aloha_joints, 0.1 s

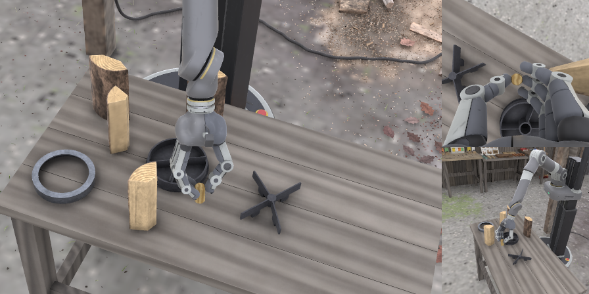R joints -33 55 5 93 -10 3 90, 623 444 102, 36 33 -87, 69 -73 0, 20, tips 0 -20 175, 30 17 176, 0 23 178, -30 17 176. Torso joints 862. Camera 1457 969 1369, -57 -33 -75, -58 81 8
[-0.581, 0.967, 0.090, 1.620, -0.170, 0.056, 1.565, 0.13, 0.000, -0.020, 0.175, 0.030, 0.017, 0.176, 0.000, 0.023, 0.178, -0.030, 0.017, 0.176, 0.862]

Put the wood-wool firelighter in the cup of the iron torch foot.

[-0.406, 0.888, 0.233, 1.805, -0.247, -0.018, 1.450, 0.03, 0.000, -0.016, 0.172, 0.030, 0.017, 0.176, 0.000, 0.016, 0.176, -0.030, 0.017, 0.176, 0.862]
